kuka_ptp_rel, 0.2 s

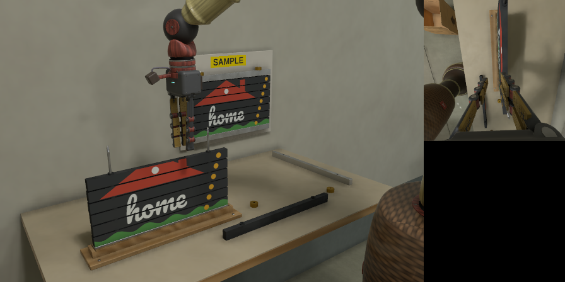R joints -12 19 19 85 0 56 122, 636 134 268, 1 0 -100, 94 -33 1, 33. Torso joints 209. Base. Camera 20 820 538, 59 -76 -29, -80 -61 -2

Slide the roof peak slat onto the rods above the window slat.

PTP_REL {A1 1.67, A2 -4.51, A3 2.20, A4 5.91, A5 0.01, A6 -3.53, A7 -1.68}
